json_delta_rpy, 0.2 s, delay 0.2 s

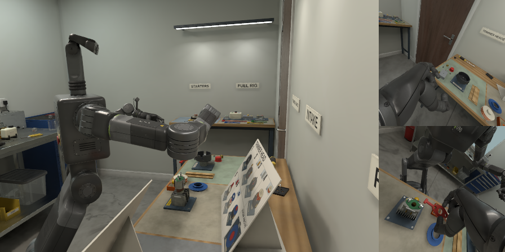R 366 -210 1054, 0 0 -100, -66 75 0, 16, tips 17 24 107, 17 66 108, 6 44 67, -10 42 60, -21 40 54. L 460 303 1102, 14 -81 -57, -99 -17 0, 28, tips 16 -17 107, 16 -76 107, 6 -44 74, -10 -40 66, -22 -39 60. Base. Camera -142 -1153 1420, 48 85 -20, 87 -50 -3

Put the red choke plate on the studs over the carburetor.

{"right": {"position": {"x": -2.3, "y": -2.0, "z": -1.2}, "rotation": {"roll": 0.0, "pitch": 0.0, "yaw": 0.3}, "grip": 0.13}, "left": {"position": {"x": -0.5, "y": -0.2, "z": 0.3}}}
